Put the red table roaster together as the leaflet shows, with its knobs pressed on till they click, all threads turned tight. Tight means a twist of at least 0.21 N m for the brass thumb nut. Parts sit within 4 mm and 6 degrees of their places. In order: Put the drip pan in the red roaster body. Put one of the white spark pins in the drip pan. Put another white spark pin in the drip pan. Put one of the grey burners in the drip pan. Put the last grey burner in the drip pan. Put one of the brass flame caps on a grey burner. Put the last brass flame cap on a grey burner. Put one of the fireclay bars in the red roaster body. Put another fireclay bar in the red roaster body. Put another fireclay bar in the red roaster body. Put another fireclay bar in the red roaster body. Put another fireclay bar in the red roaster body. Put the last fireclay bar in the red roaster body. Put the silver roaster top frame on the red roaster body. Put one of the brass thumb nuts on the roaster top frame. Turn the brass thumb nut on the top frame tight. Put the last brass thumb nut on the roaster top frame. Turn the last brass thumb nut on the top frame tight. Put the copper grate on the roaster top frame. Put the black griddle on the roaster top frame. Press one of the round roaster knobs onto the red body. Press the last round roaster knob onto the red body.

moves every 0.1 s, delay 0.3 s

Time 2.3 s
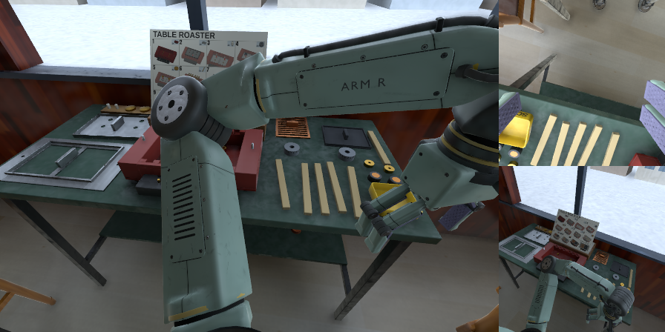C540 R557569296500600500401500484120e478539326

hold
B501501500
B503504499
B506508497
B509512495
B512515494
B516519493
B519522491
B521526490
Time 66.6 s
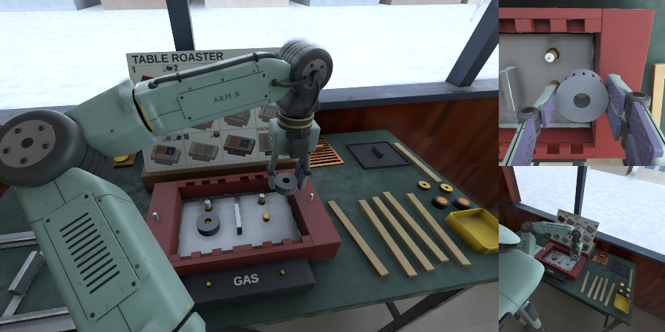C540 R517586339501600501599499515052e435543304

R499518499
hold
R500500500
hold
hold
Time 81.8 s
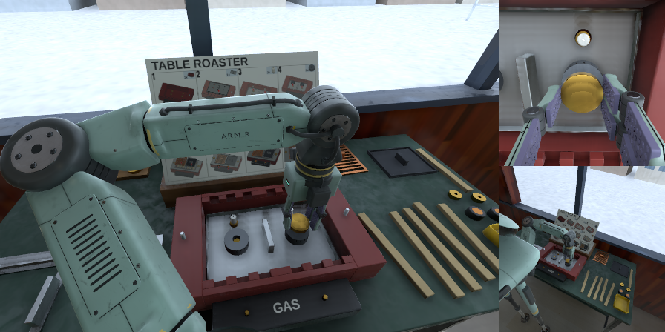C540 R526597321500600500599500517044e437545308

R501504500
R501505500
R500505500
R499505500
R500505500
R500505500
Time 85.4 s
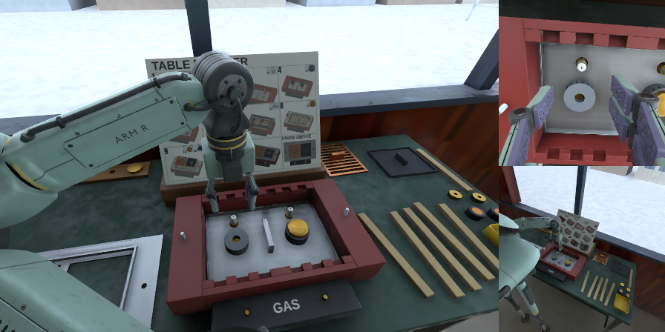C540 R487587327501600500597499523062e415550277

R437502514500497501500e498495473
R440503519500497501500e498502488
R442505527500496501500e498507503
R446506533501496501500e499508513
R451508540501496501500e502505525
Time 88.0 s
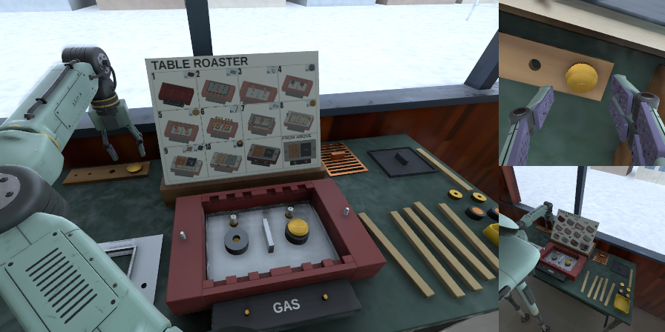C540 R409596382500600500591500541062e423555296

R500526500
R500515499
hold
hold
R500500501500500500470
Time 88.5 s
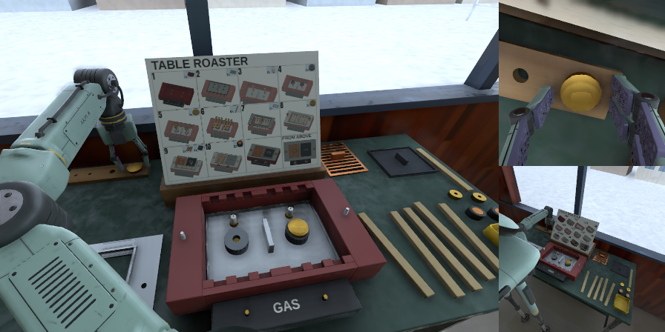C540 R409609383500600499591500541062e420562295

hold
R500500500
hold
hold
hold
hold
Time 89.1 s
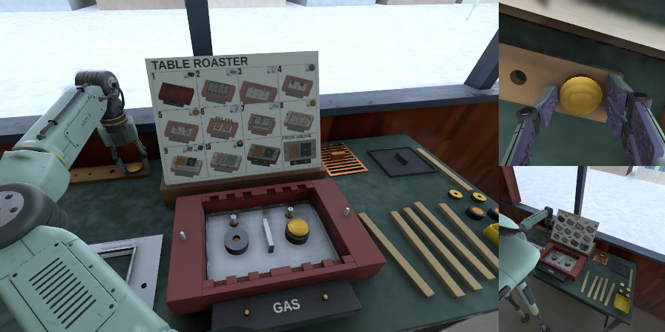C540 R409609383500600500591500541049e420563295

hold
hold
hold
hold
hold
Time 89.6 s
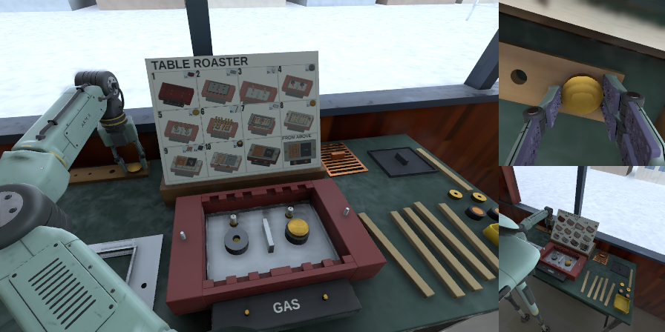C540 R409609383500600500591500541044e420563294

hold
R500500499
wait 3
R500490500e502491500
R501481498
R506478488
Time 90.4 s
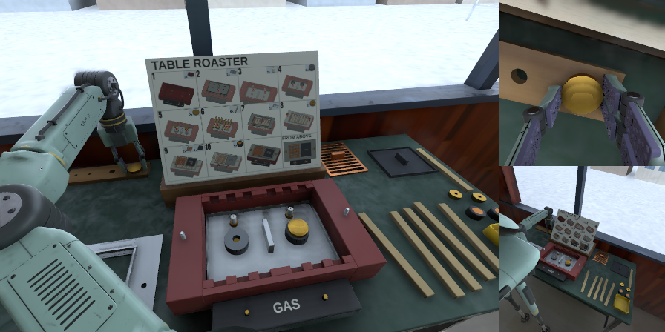C540 R409609382500600500591500541044e420563294

R512481474500502500500
R519481459500503500500e482489459
R524480448500504499500e481488450
R527480443499504499500e484490448
R529482444499504499500e489491453
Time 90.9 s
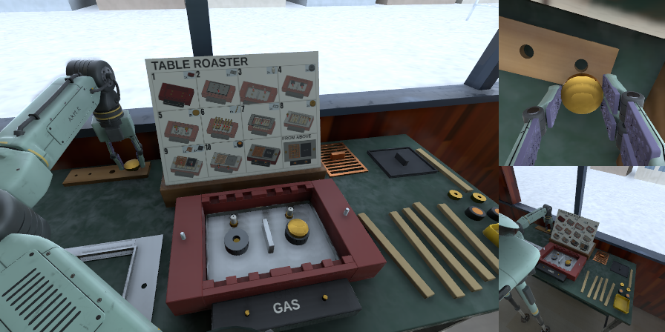C540 R412600375499600500592500539044e418558289

R534484447499504499500e493492457
R540484448499504499500e495493461
R545486454498504499500e498493471
R551488460498505499500e501490479
R557490465499505499500e503489488
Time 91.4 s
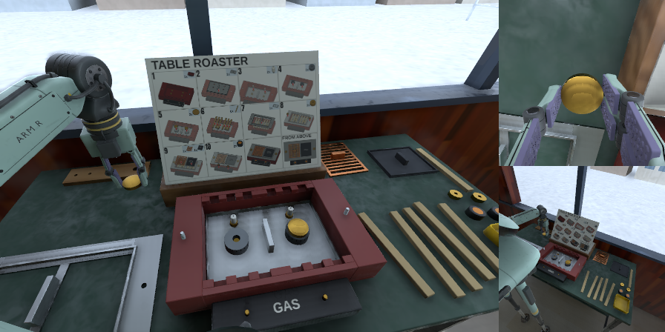C540 R428591346499600501595501533044e410553262

R560491470499505499500e503489496
R562493475499504499500e505487507
R564495480499504499500e507484515
R565498482499505499500e509482521
R562503482499505498500e511482524
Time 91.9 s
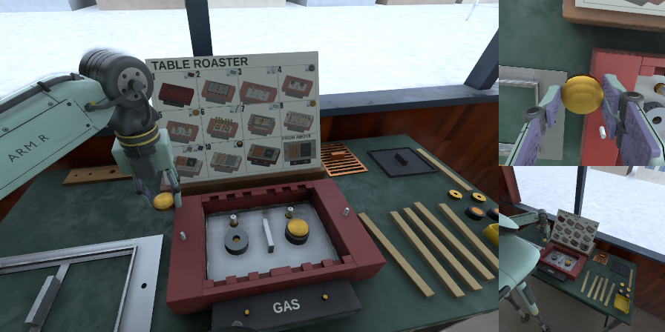C540 R456585327499600501597501524044e410547252

R555512484e507496531
R542520488500502499500e502511534
R524526494500502499500e499515523
R510527498e498512511
R502517499e498507503
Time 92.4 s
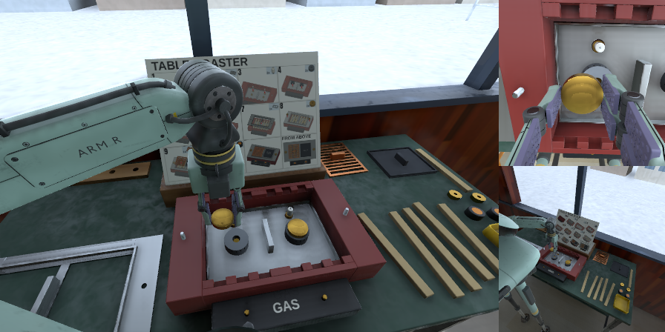C540 R487588317499600500598501518044e415540264

R501506500
hold
hold
hold
R500502500
R500504500
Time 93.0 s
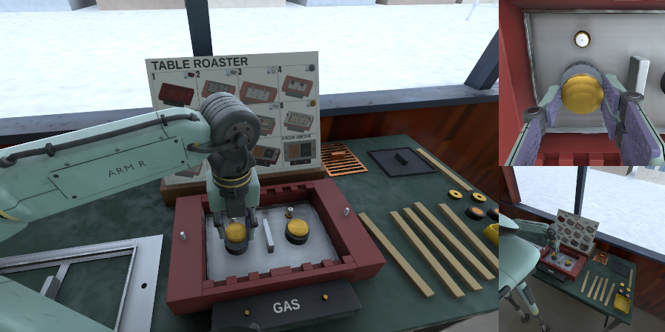C540 R492597316500600500599500517044e415544270

R500505500
R500504500
R500505500
R500505500
R500505500
R500505500
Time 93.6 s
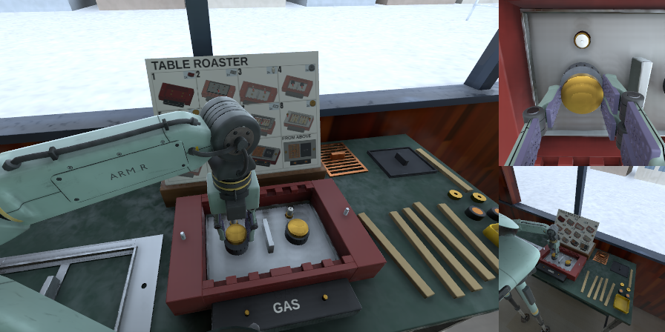C540 R492599316500600500599500517044e414545270

R500505500
R500504500
R500502500
R500501500
hold
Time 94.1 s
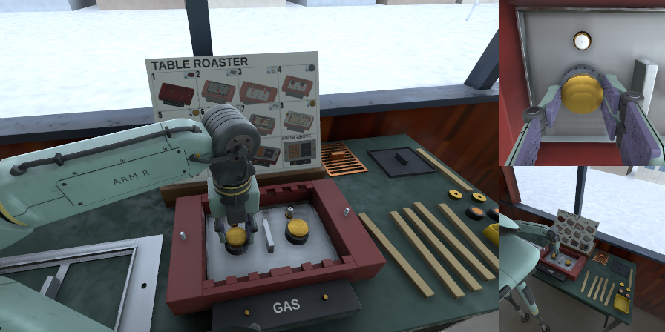C540 R492602316500600500599500517044e414547271

hold
R500500500
hold
hold
hold
R500500500500500500514
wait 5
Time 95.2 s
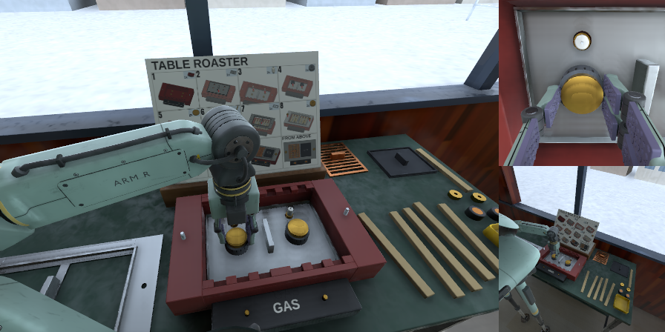C540 R492602316500600500599500517049e414547271

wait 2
R500489500
R501478500
R507470499e507485502
R517469499500499500480e511482512
R537474500e519487538
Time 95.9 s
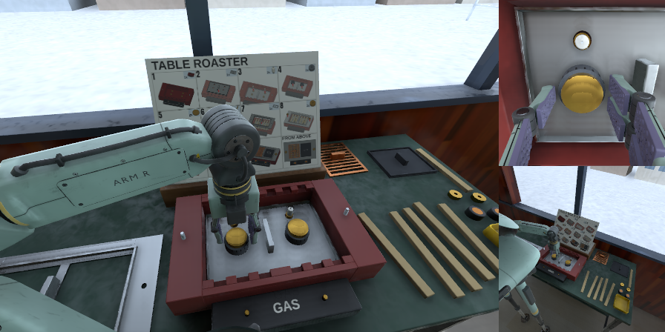C540 R492600316500600500599500517058e414546271

R555484500499498500500e529494561
R565492499499497500500e540499572
R568495499500497500500e549500571
R567497499500497499500e555497561
R567498499500497499500e559500554
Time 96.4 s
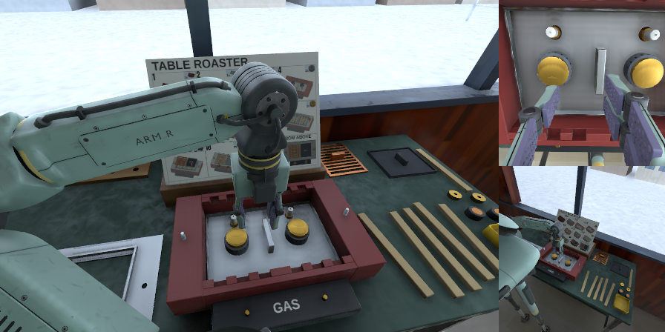C540 R506587316500600500598500518045e423540285

R566498499500497499500e563502548
R568498499500497499500e567504542
R568500499500497499500e567498530
R566505499501497499500e567507526
R560517500501497499500e560513521
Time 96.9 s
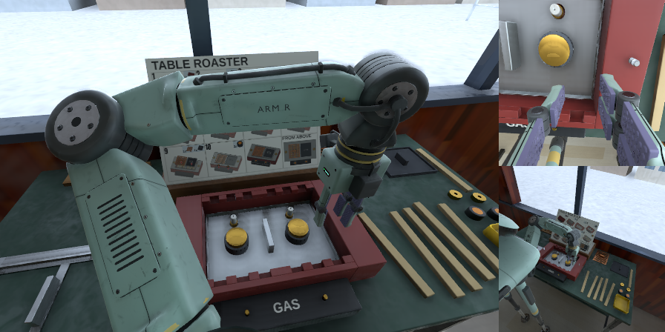C540 R542584315499600499597501524038e453539317

R553529500500497499500e551514515
R534534500e530514510
R516532500e512513507
R504520501
R500507501
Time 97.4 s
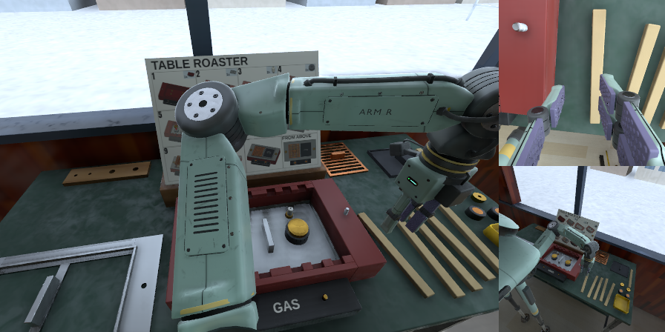C540 R575590314499600499596501529038e487542329

hold
hold
R499514501
R499528501
R500531501e498513504
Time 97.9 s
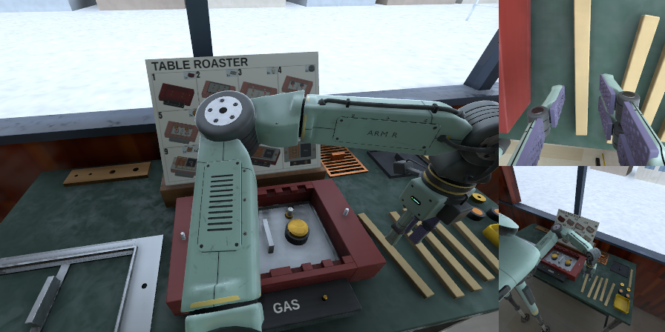C540 R579600314500600500595500530038e491546331

R500525500e499510503
R500514500e500504501
Re499503501
hold
R500500500500500500470
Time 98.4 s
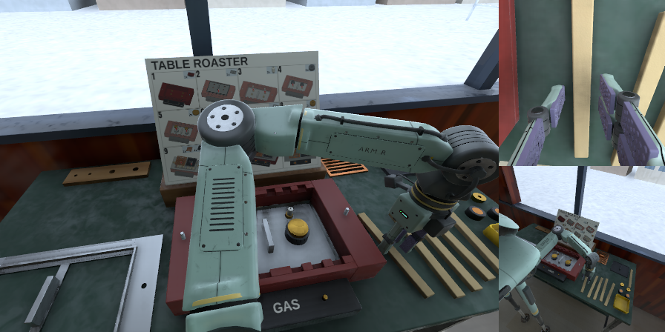C540 R579611314500600500595500530038e490551333

hold
hold
hold
hold
hold
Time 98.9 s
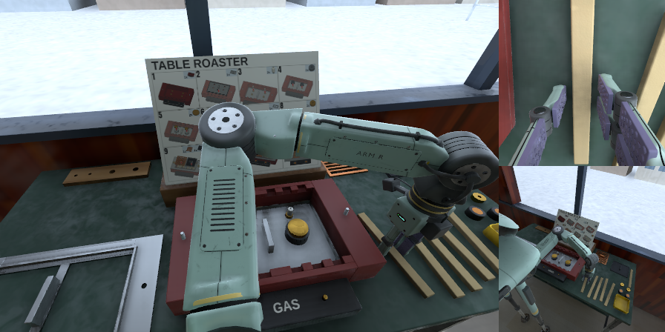C540 R579612314500600500595500530031e490552333

hold
hold
hold
hold
R500489500
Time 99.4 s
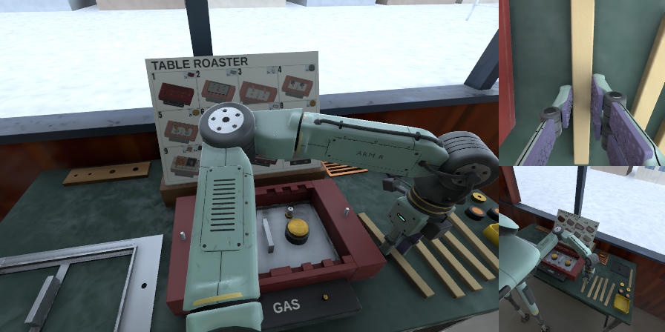C540 R579612314500600500595500530019e490552333

R499475500
R499458500e498479493
R496448500e496475491
R480448500500501500500e481479490
R461460500500502500500e464487490
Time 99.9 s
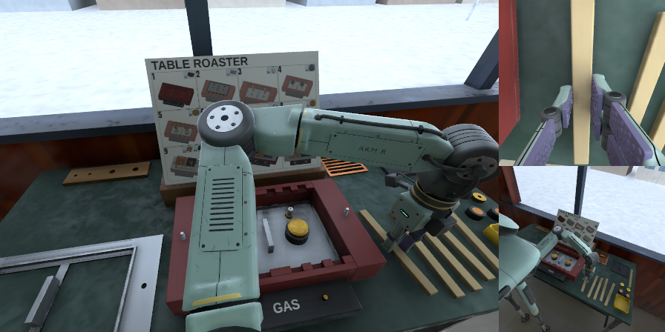C540 R579607314500600500596500530019e490550333

R445475500500502500500e448497489
R437486500500502501500e441506487
R434495500500503501500e439514484
R433498499499503501500e439518480
R432499499499503501500e436509467
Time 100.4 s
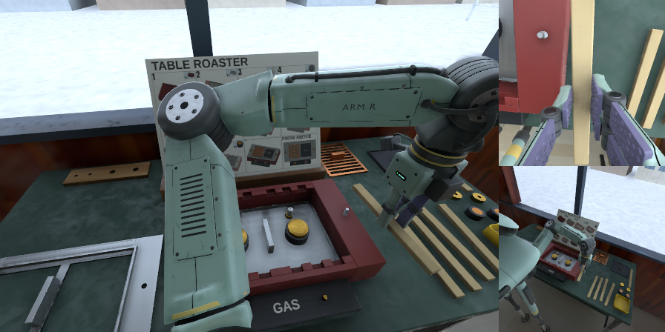C540 R560584315501600500596499527019e469543326

R433500500e437504457
R433499500500502501500e438502447
R433499499500503501500e442500438
R432500499499503501500e448498430
R434501499499503501500e457499428
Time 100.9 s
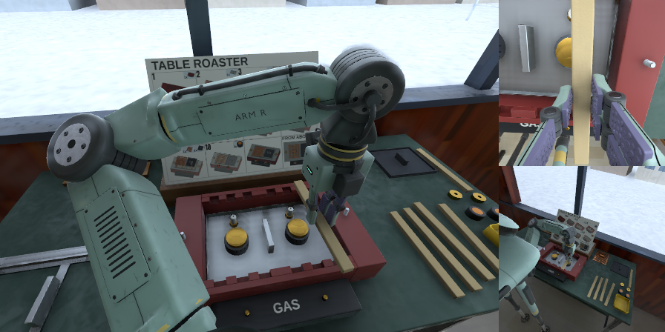C540 R528583315501600500597499523019e441548313

R437505499e467499428
R442510500500502501500e475503434
R460516500e485504453
R478520500500501501500e493500470
R491514500e498497485
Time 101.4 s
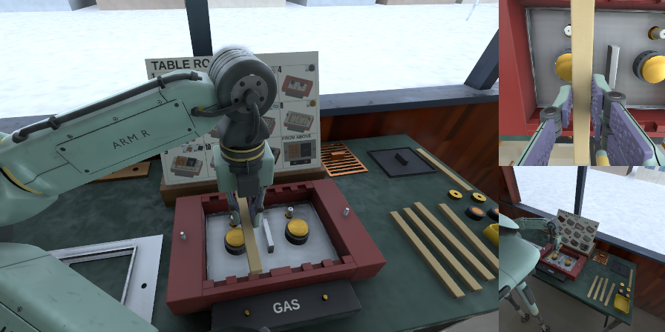C540 R493583314501600500598499518019e415549277

hold
hold
hold
R500501500
R500503500
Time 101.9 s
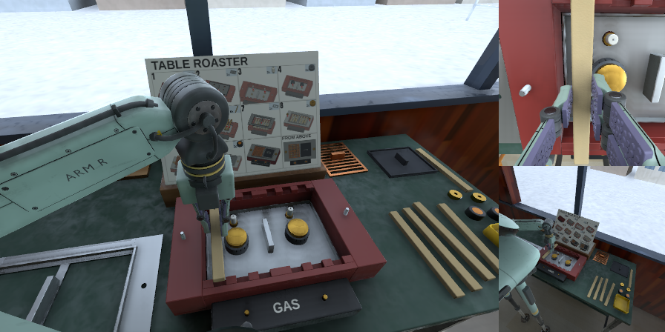C540 R482590314500600500599500517019e411549262

R500504500
R500505500
R500505499
R500505499
R500504500
R500503501500498500500
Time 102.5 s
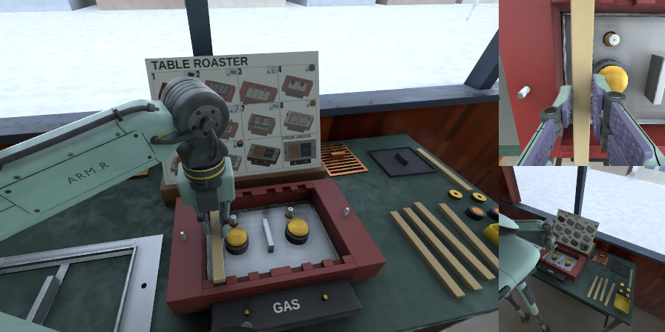C540 R482591314500600500599500517019e411550262

R500501500500499500500
R500501500500503500500
hold
R500501500
R500502500500499500500
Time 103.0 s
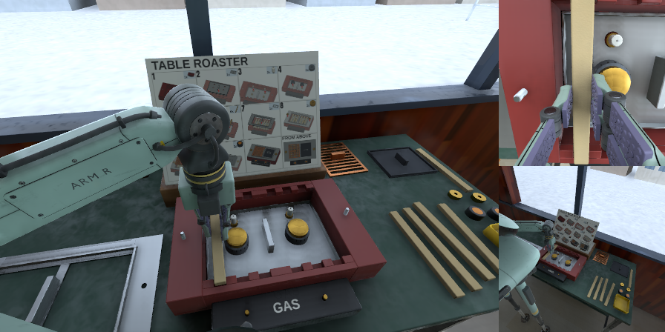C540 R482593314500600500598500518019e410551262

R500503500e500497497
R500504500e500499498
R500504500e499501499
R500504500
R500504500
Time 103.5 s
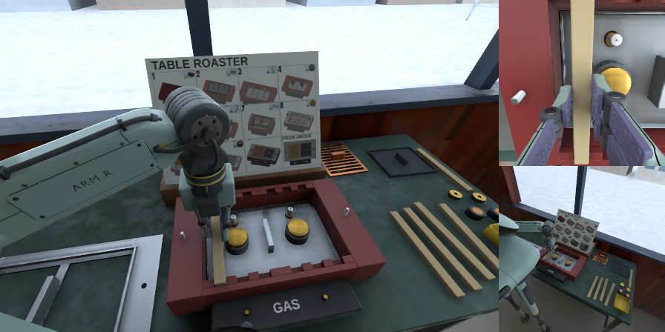C540 R482594314500600500599500517019e410551262

hold
R500501500
hold
hold
R500500500
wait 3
R500500500500500500510
R500500500500500500508
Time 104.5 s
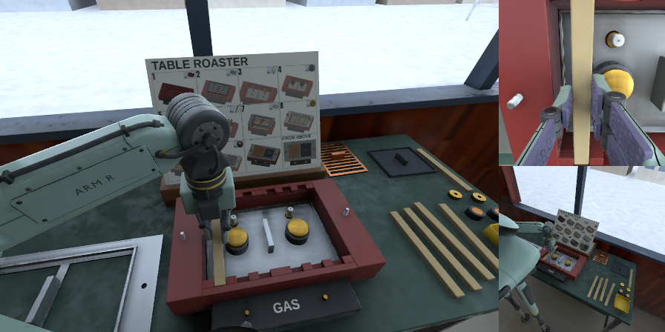C540 R482596314500600500599500517019e410552262

hold
hold
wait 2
R500490500
R501480500500500500505
R505477500e505486503
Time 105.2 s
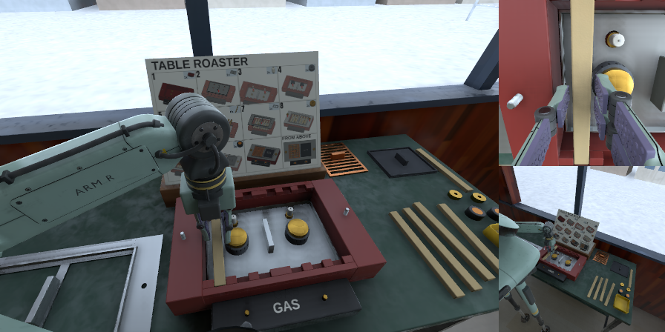C540 R482596314500600500599500517027e410552262

R512481501e507484508
R529489501e512479521
R546497501e519475535
R557501501e525482552
R564502501e531495568
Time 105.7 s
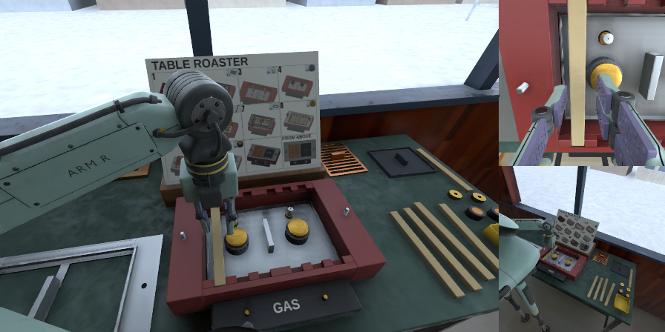C540 R484588315500600500599500517032e412547264

R567502501e539502574
R567502501e547504571
R568502500500501499500e555506567
R566502500e558502555
R565502500e562503547
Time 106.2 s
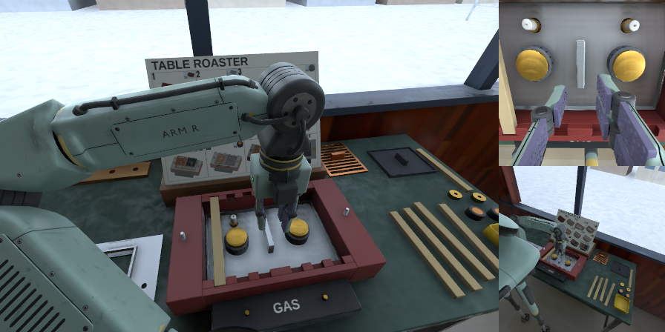C540 R514587315500600500599501517032e427540293

R568501500501500499500e566502541
R567502501e568509535
R566502501
R566503501
R566504501e563496508
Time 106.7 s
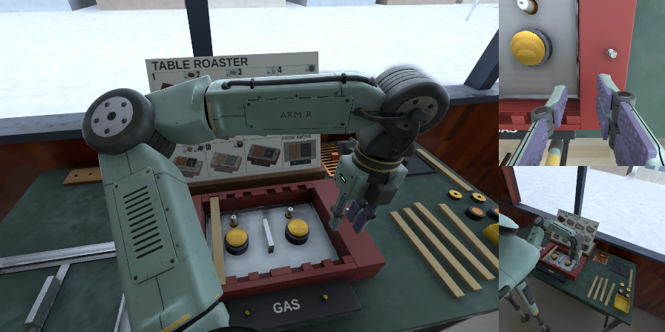C540 R550588314499600499599501516032e461541322

R565510501e562499504
R560517501e556505502
R542523501e538511502
R524525502e520512503
R509517502
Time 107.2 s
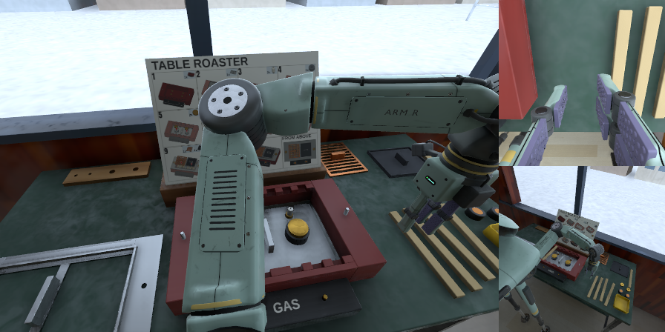C540 R585590314499600500599501516032e497541329

R502506501500501499500
hold
hold
hold
hold
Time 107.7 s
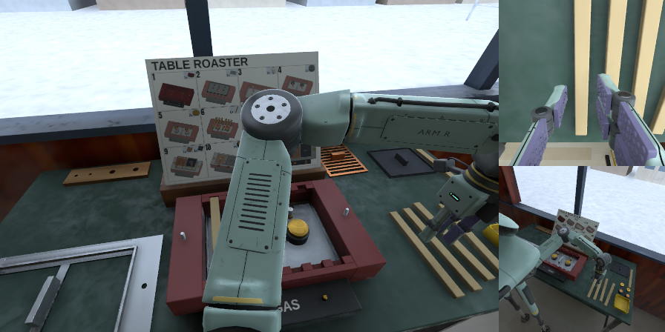C540 R597599314500600500599500515032e508545330

R500514501
R499528501
R499532500e498514505
R500526500e499509503
R500514500
R500505500
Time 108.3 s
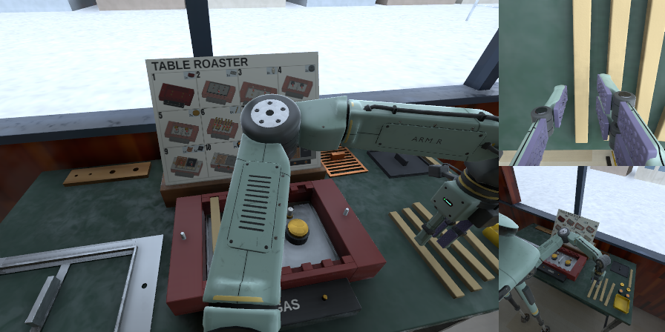C540 R597605315500600500599500515032e508549331

hold
R500500500500500500476
hold
hold
hold
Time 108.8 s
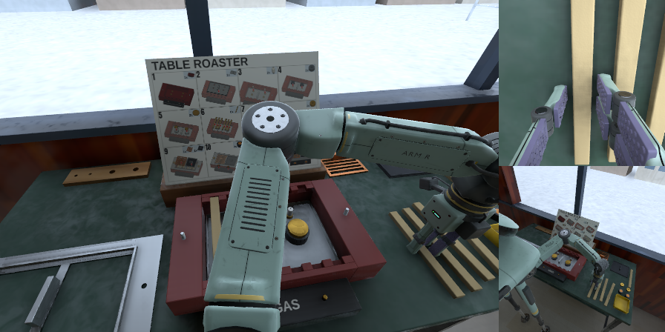C540 R597612315500600500599500515032e508551332

hold
hold
hold
hold
hold
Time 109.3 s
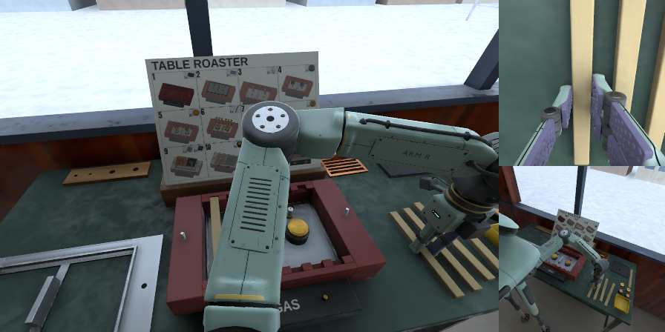C540 R597612315500600500599500515020e508551332

hold
R500489500
R500476500
R500460500e500480493
R497450500e497475491
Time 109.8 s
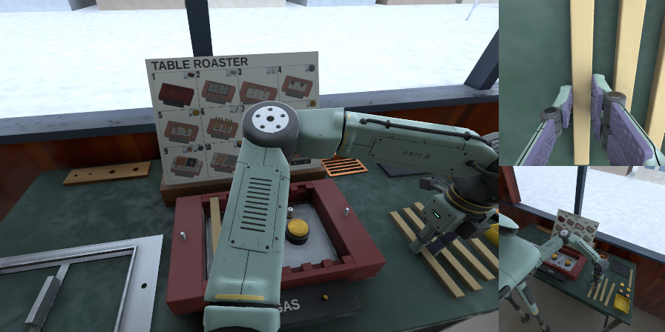C540 R597612315500600500599500515019e508551332

R483449500e484478493
R465457500500499500500e468482495
R450472501e452489497
R441485501e444495496
R437494501e439503495
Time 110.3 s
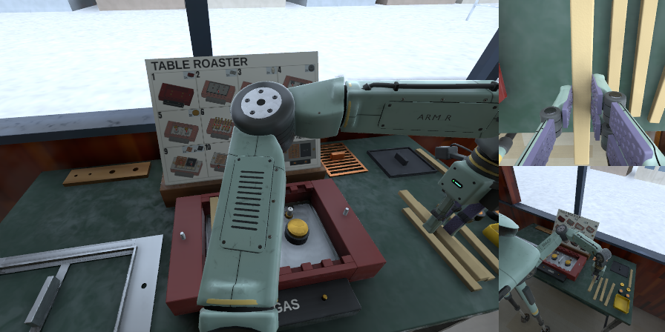C540 R592589315501600500599499515019e505542329

R436498500e439508492
R435500500e439511488
R435500500e439514484
R436500501e441517480
R436500501e441515473
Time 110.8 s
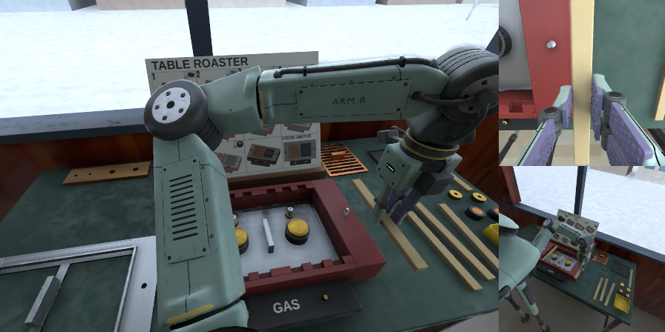C540 R560583315501600500599499516019e475540326

R435499500e440507461
R434499500e439501449
R436500500500499501500e445503445
R436502500e450503439
R439506500e458501436
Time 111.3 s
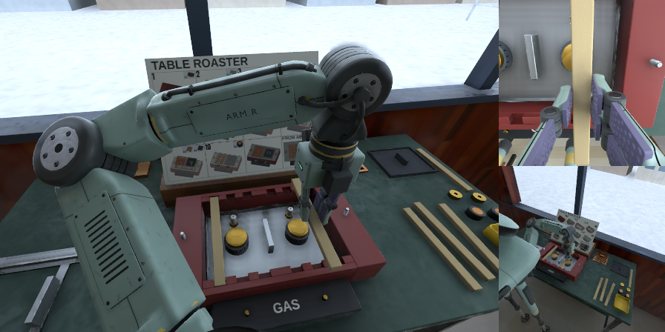C540 R526582316501600500599499516019e442547313

R446510500e467504441
R463516500e479503456
R480519501e489498471
R491514500e495498485
Re498499494
